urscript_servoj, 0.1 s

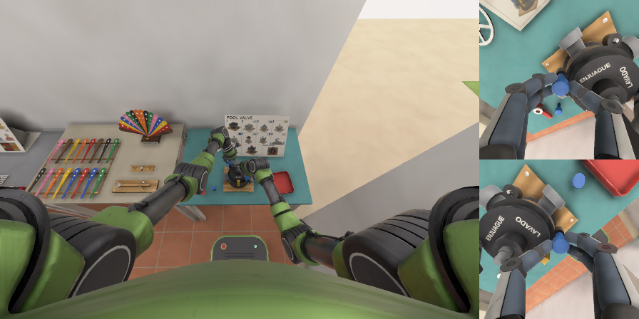R joints -20 2 86 21 -57 143, 490 -45 922, -3 -4 -100, -65 -76 5, 17, tips 0 -17 145, 12 17 147, -12 17 147. L joints -12 36 36 31 -92 56, 594 60 920, 3 4 -100, -67 -75 -5, 17, tips 0 22 144, 12 -11 146, -12 -13 147. Torso joints 830. Base. Head 0 60. Camera 102 1 1819, 50 0 -87, 0 -100 0
servoj([-0.3419, 0.0335, 1.5052, 0.3678, -0.9901, 2.4975]) # right
rq_move(221) # right
set_thumb([0.000, -0.017, 0.145]) # right
set_index([0.012, 0.017, 0.147]) # right
set_middle([-0.012, 0.017, 0.147]) # right
servoj([-0.2104, 0.6285, 0.6249, 0.5490, -1.6079, 0.9745]) # left
rq_move(221) # left
set_thumb([0.000, 0.022, 0.144]) # left
set_index([0.012, -0.011, 0.146]) # left
set_middle([-0.012, -0.013, 0.147]) # left
set_torso([0.830])
set_base([0.000, 0.000, 0.0000])
set_head([-0.0011, 1.0483])

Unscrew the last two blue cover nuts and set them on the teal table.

servoj([-0.2761, 0.1196, 1.4014, 0.6396, -1.3560, 1.7722]) # right
rq_move(251) # right
set_thumb([0.000, 0.004, 0.135]) # right
set_index([0.012, 0.002, 0.140]) # right
set_middle([-0.012, 0.000, 0.140]) # right
servoj([-0.1941, 0.4450, 0.9368, 0.6700, -1.3283, 1.5776]) # left
rq_move(252) # left
set_thumb([0.000, 0.008, 0.139]) # left
set_index([0.012, 0.001, 0.141]) # left
set_middle([-0.012, 0.002, 0.141]) # left
set_base([0.000, 0.000, -0.0001])
set_head([-0.0036, 1.0490])
